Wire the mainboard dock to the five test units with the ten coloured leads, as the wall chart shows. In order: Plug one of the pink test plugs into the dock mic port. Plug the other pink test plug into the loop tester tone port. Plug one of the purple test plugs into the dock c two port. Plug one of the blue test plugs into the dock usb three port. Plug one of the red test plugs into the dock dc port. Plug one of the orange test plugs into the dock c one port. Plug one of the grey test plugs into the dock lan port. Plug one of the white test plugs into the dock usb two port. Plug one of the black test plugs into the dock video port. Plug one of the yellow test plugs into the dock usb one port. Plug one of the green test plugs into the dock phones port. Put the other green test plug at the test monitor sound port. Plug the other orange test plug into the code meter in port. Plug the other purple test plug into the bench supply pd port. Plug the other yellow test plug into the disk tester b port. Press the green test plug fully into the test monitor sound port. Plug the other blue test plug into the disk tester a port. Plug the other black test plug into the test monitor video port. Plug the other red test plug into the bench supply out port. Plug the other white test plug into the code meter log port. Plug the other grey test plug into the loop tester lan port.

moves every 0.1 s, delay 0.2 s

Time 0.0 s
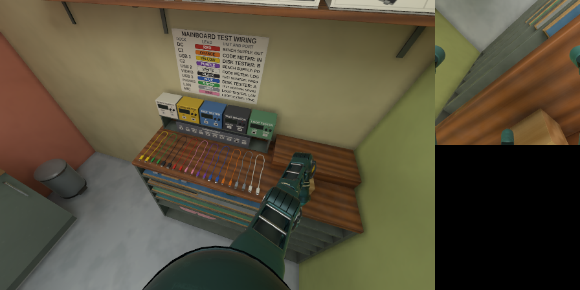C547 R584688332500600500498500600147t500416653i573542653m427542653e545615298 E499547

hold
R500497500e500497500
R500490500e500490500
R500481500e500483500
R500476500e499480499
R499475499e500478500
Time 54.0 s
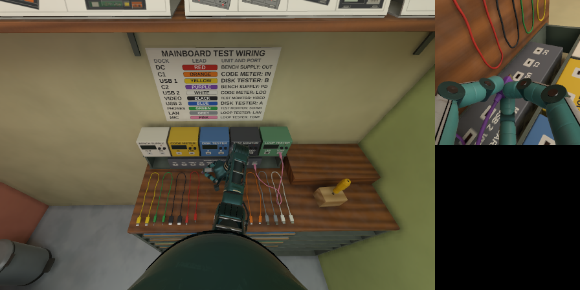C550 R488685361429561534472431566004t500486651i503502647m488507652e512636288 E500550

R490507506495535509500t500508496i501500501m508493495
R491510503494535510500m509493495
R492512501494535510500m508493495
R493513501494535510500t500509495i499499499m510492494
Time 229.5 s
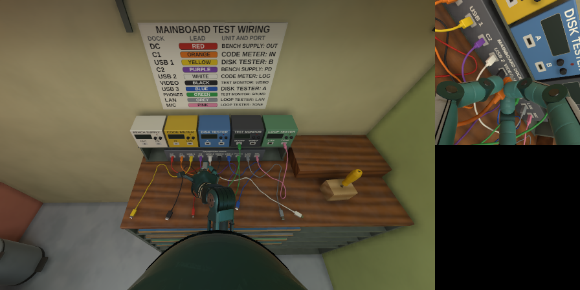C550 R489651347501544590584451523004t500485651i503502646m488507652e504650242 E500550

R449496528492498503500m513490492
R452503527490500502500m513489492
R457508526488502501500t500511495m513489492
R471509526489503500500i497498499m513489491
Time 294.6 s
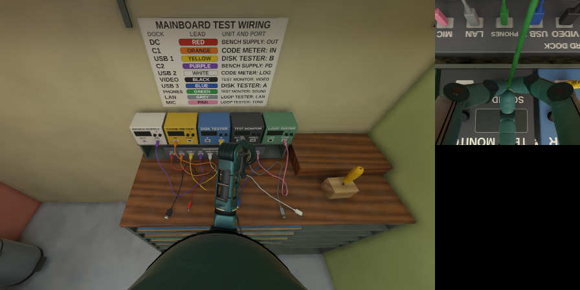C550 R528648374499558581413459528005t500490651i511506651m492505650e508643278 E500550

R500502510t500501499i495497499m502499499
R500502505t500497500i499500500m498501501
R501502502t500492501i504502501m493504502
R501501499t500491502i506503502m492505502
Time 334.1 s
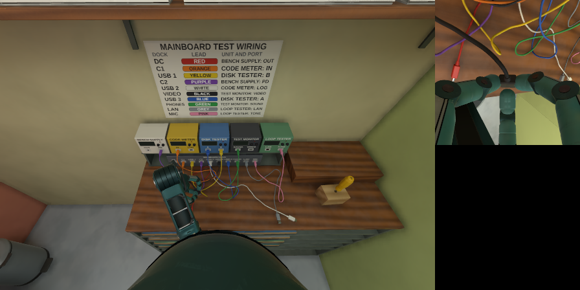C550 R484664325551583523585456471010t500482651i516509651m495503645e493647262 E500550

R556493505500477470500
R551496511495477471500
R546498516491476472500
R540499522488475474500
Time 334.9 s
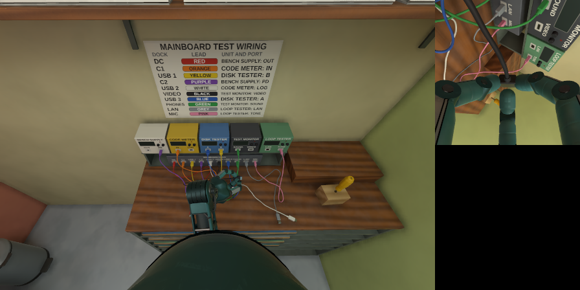C550 R523657336565542564535409525011t500482651i516509651m495503645e503650247 E500550

R520499534485472480500
R520503532484472482500
R521506530483471482500
R521508528483470483500i488492494
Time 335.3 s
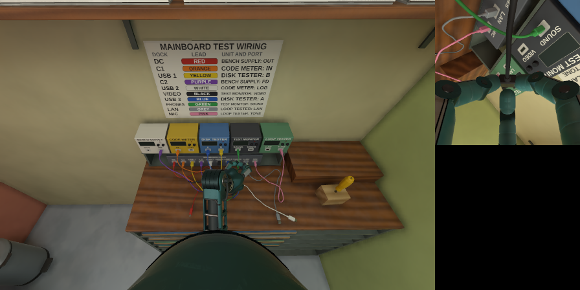C550 R532656350549540578494413549011t500482651i516509651m495503645e503649255 E500550

R520509528484470483500
R517507528485470484500
R514505528486470484500
R511503522486471485500
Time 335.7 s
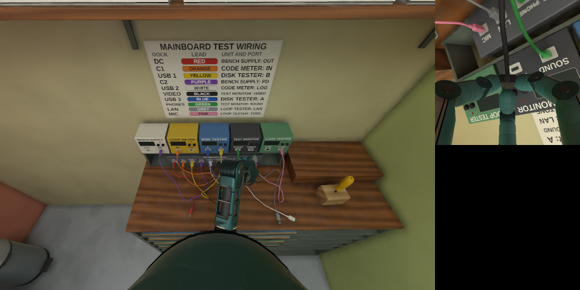C550 R539660362525550583452432555011t500482651i516509651m495503645e507647264 E500550

R509503514487473485500
R507503509489477488500
R505503506492482491500t500509496i490493495m498501501
R502501503496490495500t500505498i494496498m494503504
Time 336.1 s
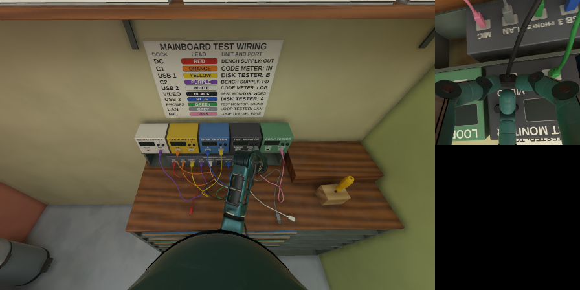C550 R543661370506561579423452543011t500482651i516509651m495503645e511644272 E500550

Rt500504498i496496498m493504504
Ri495496497
Ri494496497
Ri494496497
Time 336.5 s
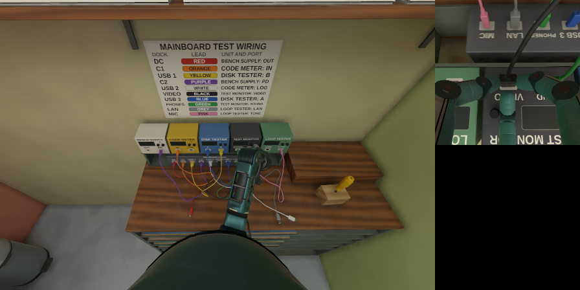C550 R544662371499566575413462532015t500482651i517510652m490506649e513643275 E500550

hold
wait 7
R500500505496500499500
R499500508493500499500
R499499508i494495497m501500500
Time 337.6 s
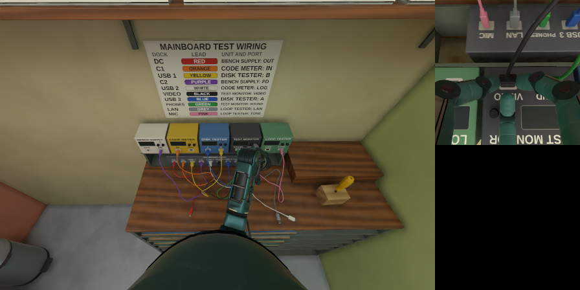C550 R544662371499566575413462532017t500482651i517510652m489507649e513643275 E500550

R500500505i494496497
R500500504i494495497
R500500504t500506498i492494496
R500500505t500507497i490493495m499500500
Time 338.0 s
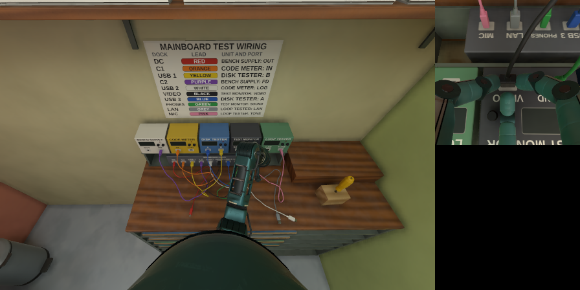C550 R544662374500570571413465534015t500482651i517510652m490506649e514641280 E500550

Rt500509496i489492494m500500499
R500501504499499500500t500510495i487491493
Rt500511495i486490492m500500501
Ri486490492
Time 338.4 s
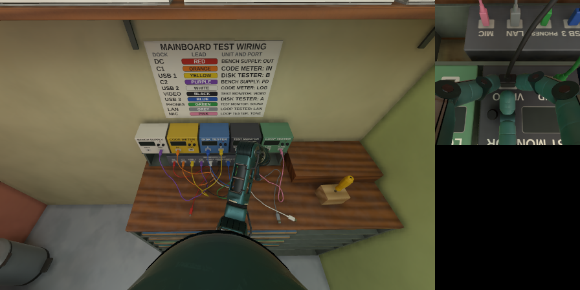C550 R544662375500570571413465534013t500482651i516509652m493504647e514640281 E500550

Ri486489492m498501502
Ri487489492
Ri487489492
Ri487489492
Ri487489492
R500501501i488488492
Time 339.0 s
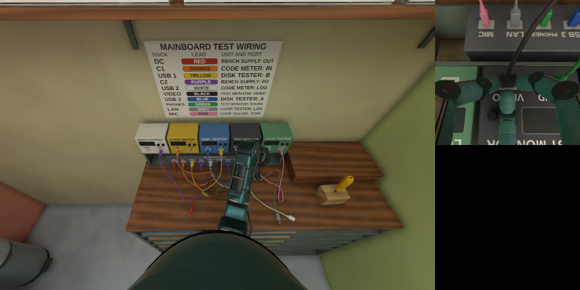C550 R544662375499571571413465534012t500483651i516509652m494503647e514640281 E500550

R500502500i488488492
Ri488488492m497502502
R499502501i488488492
R499501502t501511495i488487492
R499501503t501511495i488487492
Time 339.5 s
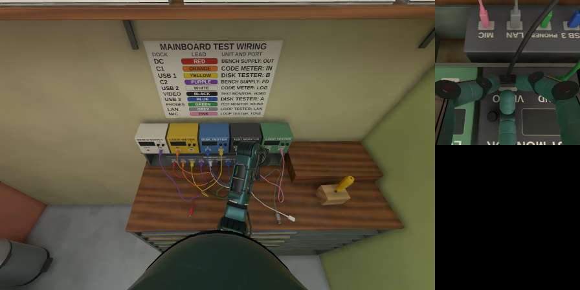C550 R544663374499571571413465534012t500482651i516509651m493504648e514640280 E500550

R500500504t501511495i488487492
R500501505t501511495i488487492
R500501504t501511495i488487492m496502502
Rt501511495i488487492
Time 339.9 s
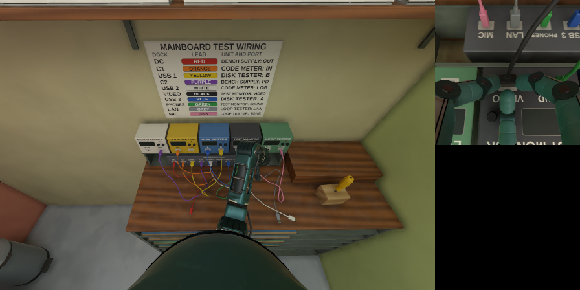C550 R544663375499571571413465534012t500482651i516509651m494504648e514640281 E500550

Rt501511495i488486492m495503503
Rt501511495i488486491m494504503
Rt501511495i488486491
R500501504501500500500t501514493i485484489m496502502
R500501504504500500500t501514493i485484489
R500501504506500500500t501514493i486484489
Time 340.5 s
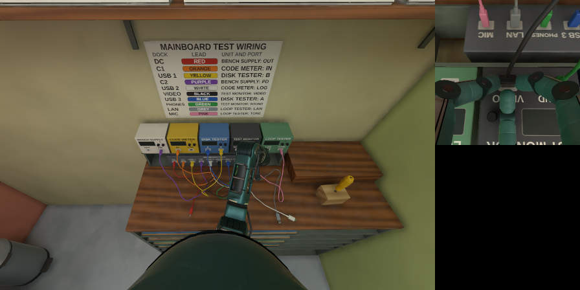C550 R544663375499571571413465534012t500482651i516509651m494504648e514640281 E500550

R500501504507500500500t501513493i486484489
R500500504507500500500t501513494i486484490
R500500505505500500500t501513494i486484490
R500500506504500500500t501513494i486484490
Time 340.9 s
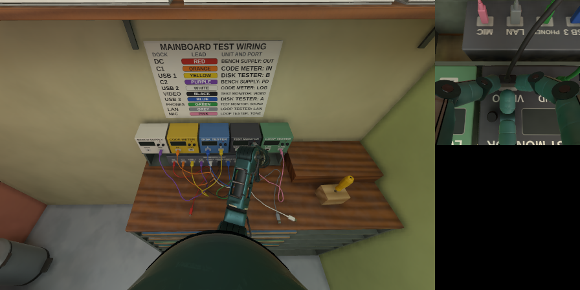C550 R544663375499565576413462531012t500483651i516509651m493504648e513642278 E500550

Rt501513494i486484490
Rt501513494i486484490
Rt501513494i486484490
Rt501513494i486484490
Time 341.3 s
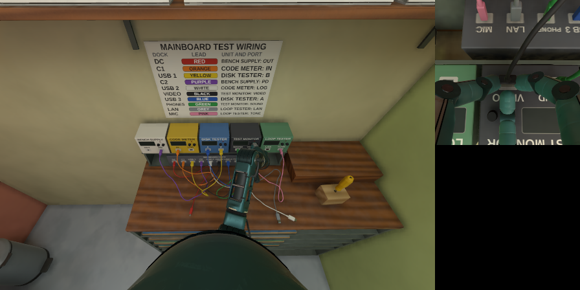C550 R544663376499562579413461530013t500483651i516509651m492504649e513643276 E500550

Rt501516492i484483488
R500500506503500500500t501519490i480480484m502499499
R500500506507500500500t501519490i479480484
R499500507510500500500t501518491i481481486m502499499
R499500508509500500500t501517492i481483487m511494491
R499500509507500500500t501517492i481483487
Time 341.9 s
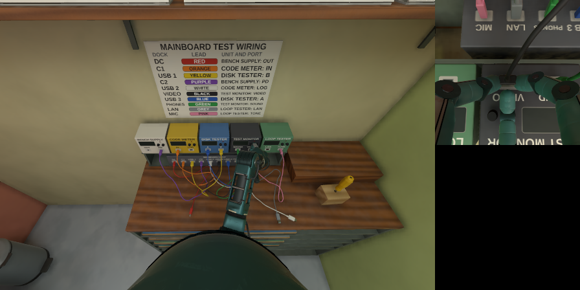C550 R544663376499558582413460528011t500483651i515509651m494504648e512643275 E500550

R500499511t501517492i481483487m508495494
R500499512t501517491i481483487m502499499
Rt501517491i482482486m494503505
Rt501517491i481481487
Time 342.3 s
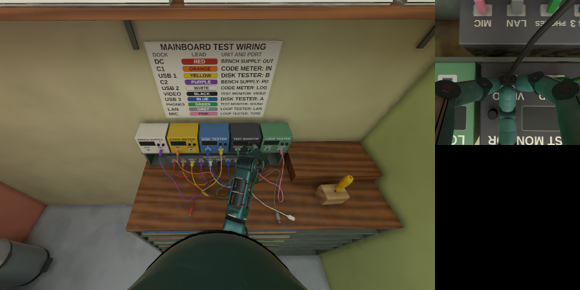C550 R544663378499552585413458525008t500483651i515509651m503499641e512645272 E500550

Rt500516493i479488488m501500500
hold
R499500504t500513494i482489490m502499498
R499500498t500512494i483490491m498501501
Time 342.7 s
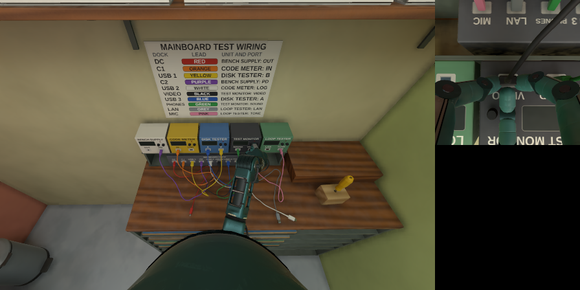C550 R544663378499552585413458525007t500483651i516509651m499500644e512644273 E500550

R500501497t500512495i484491492m496502503
Rt500511495i485491492m496502503
Rt500507497i489494495m493504504
Rt500505498i493496497m492505504
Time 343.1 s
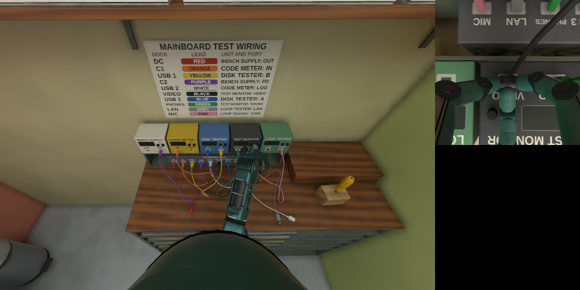C550 R544663375499552586413458525008t500483651i516509651m499501644e511645270 E500550

Rt500505498
R500500499t500506497i491495495m497502501
Rt500505498i493496497m498501501
Rt500506497i491495496m499500500
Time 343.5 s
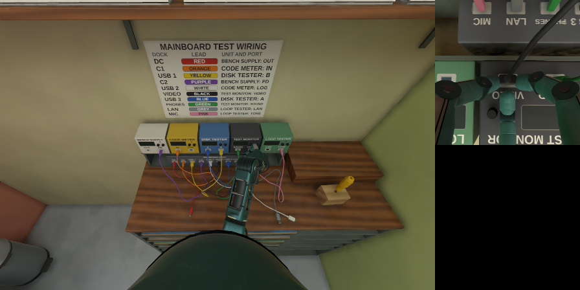C550 R544663376499551586413458525014t500482652i516509652m492505648e512645270 E500550

Rt500504498i494497497
R500500502t500501500i499499499
R500500503t500499500i501500500
R500500502t500498500i501501500m498501500
R500500500t500498500i502501500m497502501
R500500497t500497500i502501500m496502501
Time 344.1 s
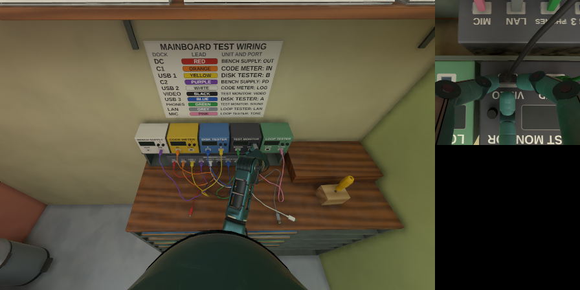C550 R544663376499551586413458525015t500481652i517510652m492505647e512645271 E500550

R500500494t500498500m496502502
R500500489m496503501
R500500486t500499500m494503503
R500500490i501501500m493504503
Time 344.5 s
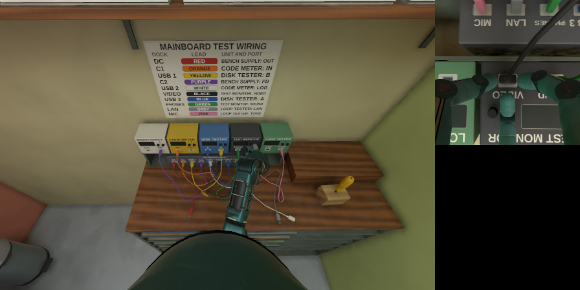C550 R544663374499551586413458524021t500478652i519511652m489507648e511645269 E500550

hold
Rm496502502
Rt500499500m497502501
Rm498501501
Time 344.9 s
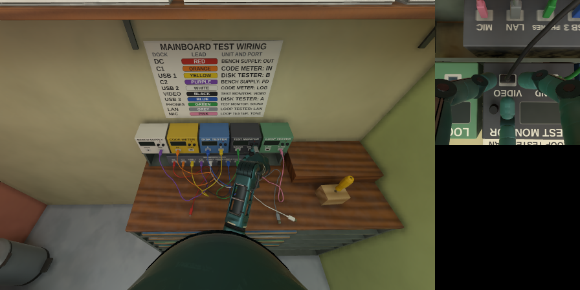C550 R544663371499551586413458525028t500477652i520512652m482510651e511646266 E500550

Rt500498500i501501500m497501500
R500493494500500501500
R500485488500501501500m499501500
R498484487503507507500
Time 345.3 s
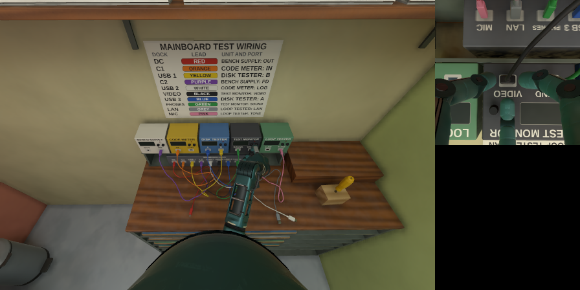C550 R544663371499551586413457525031t500476652i521512652m479512652e511646266 E500550

R495490492507515515500
R492495494509520521500
R490498494509523524500
R487499491509524525500
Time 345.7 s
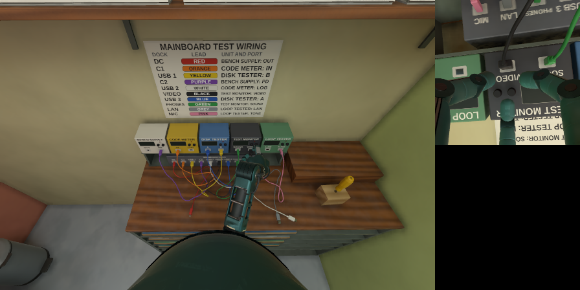C550 R543658367504546589424444533033t500475652i521512652m479512652e510647264 E500550

R486499488509524525500
R483499487509524525500
R480498489509525525500
R479497489508525525500
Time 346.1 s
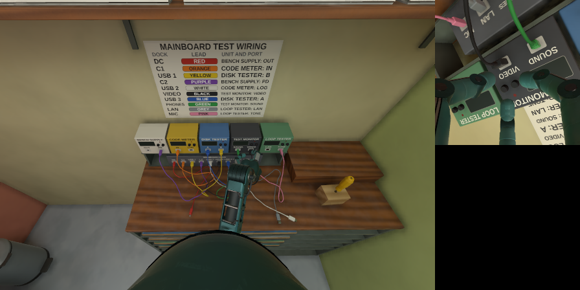C550 R538657363520539590462419544033t500475652i521512652m479512652e508648261 E500550

R479498488507525525500
R480500487506525525500
R480501487505525526500
R478502487504525526500
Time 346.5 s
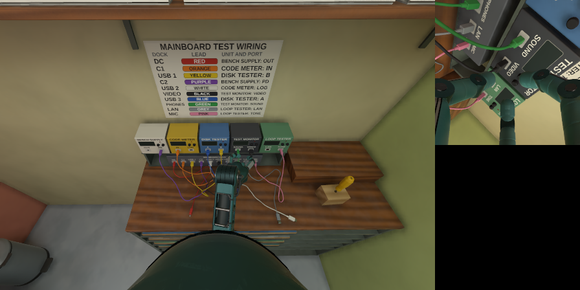C550 R530656358538540584508409540033t500475652i521512652m479512652e505648259 E500550

R475501487503526525500
R472501486502526525500
R470500485502526526500
R468500486501525526500
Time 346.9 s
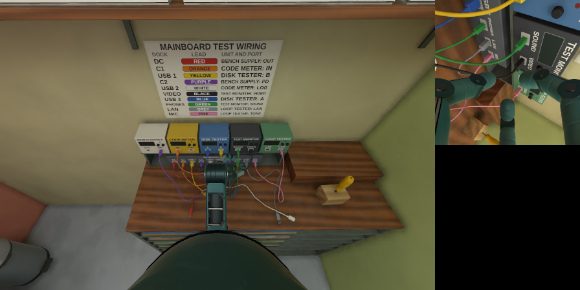C550 R520657352550552570552418524033t500475652i521512652m479512652e503648260 E500550

R467501488498525526500
R465503494495525525500
R464506501492525525500
R462513501487524524500
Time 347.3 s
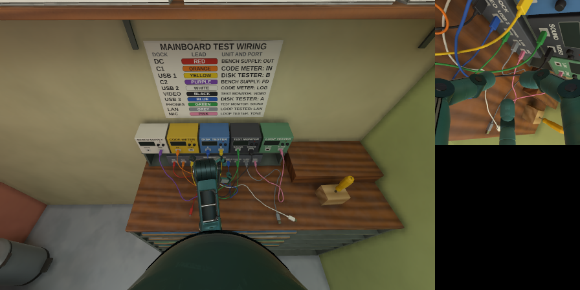C550 R509657346550568554579439503033t500475652i521512652m479512652e501647263 E500550

R461519496482522522500
R460523488478520520500
R461524482476518518500
R467523487473518515500
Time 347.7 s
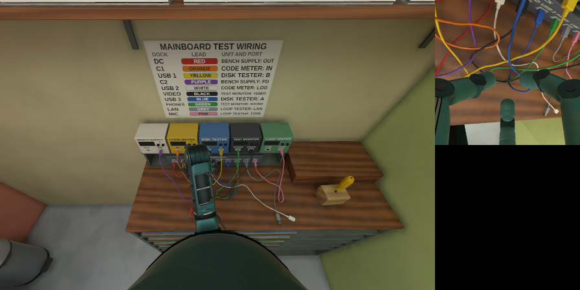C550 R491664344536591520593468480033t500475652i522512652m479512652e498644274 E500550

R474522498471517513500
R482524499470517510500
R487528490469517509500
R491530478470516507500
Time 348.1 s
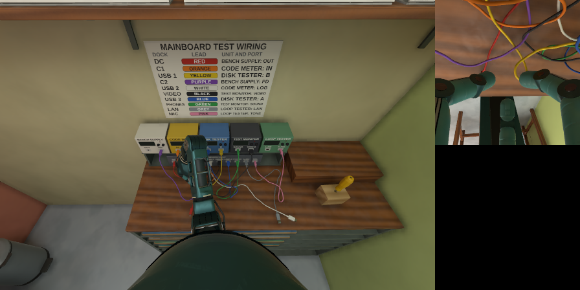C550 R478674339517596476591476467033t500475652i522512652m479512652e496639285 E500550

R494529470472516505500
R497527469477513504500
R499524473482510503500
R500516483489506502500
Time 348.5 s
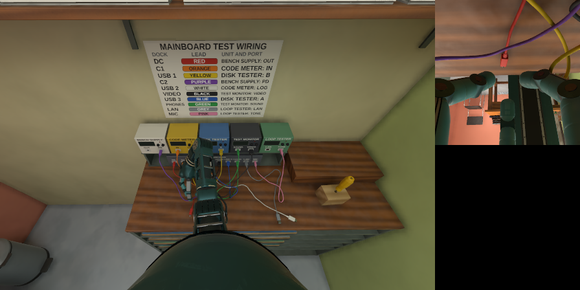C550 R474685328499577436585466459033t500475652i522512652m479512652e497634292 E500550

R500507493496503501500
hold
R500500500
hold
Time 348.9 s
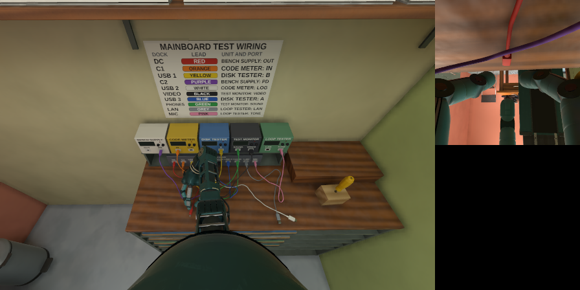C550 R473690322492568427582463457033t500475652i522512652m479512652e499634292 E500550

R500502497t500504500i496498500m503498500
R499506492500499500500
R498511490t500504500m503498500
R498514493500499500500t500505498i493496497m507496497
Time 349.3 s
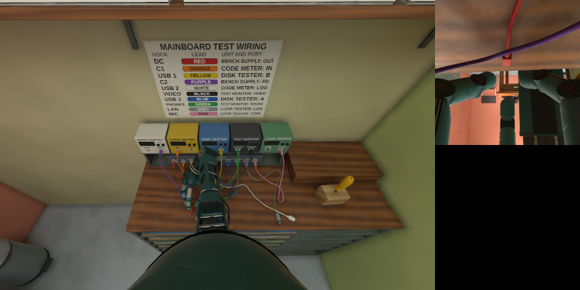C550 R473691321492568427582463457030t500477652i520512652m480512652e499634291 E500550

R499515497t500499500i500500501m500500501
R500515499t500503499i495497498m504497498
R501512500t500509496i488493494m511494494
Rt500498501i500500501m499500501
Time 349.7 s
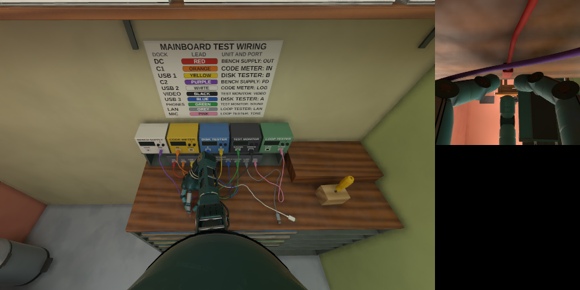C550 R473696319493568427583463458020t500481651i515509651m484509651e499636290 E500550

R500501501t500497502i505503502
Rt500495503i508505503
Ri502501502m498501502
R499502499t500503501i497498501m504498501
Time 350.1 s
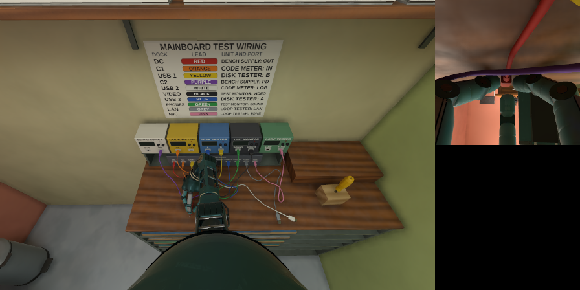C550 R473699319493568427583463458019t500481651i515509652m485509652e498635290 E500550

R498505498t500504501m504497500
R498506498t500504500i495497499m505497499
Rt500499500
Rt500502499i495497497m506497497
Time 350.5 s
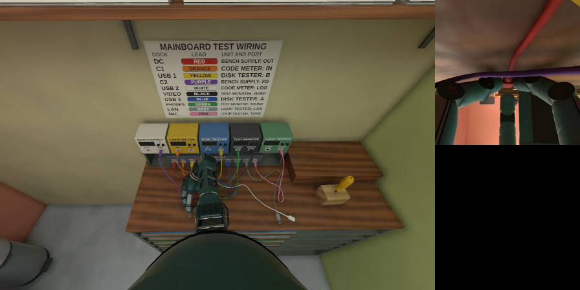C550 R472699319493568427583463458015t500485652i514508653m486508653e498635290 E500550

Rt500503499i494496497m506497497
R501504499500500500500
hold
hold
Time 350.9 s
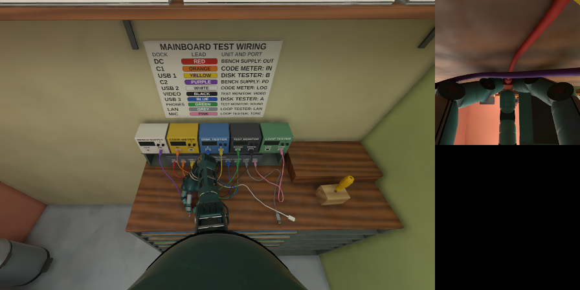C550 R472699319493568427583464458008t500486651i513507652m491505651e498635291 E500550

R501496491t500504499i493496497m502499499
R500486484501499499500t500508496i487493493m507496496
R497470488503497498500t500513494i482490490m511493493
R492459501506493497500i482490489
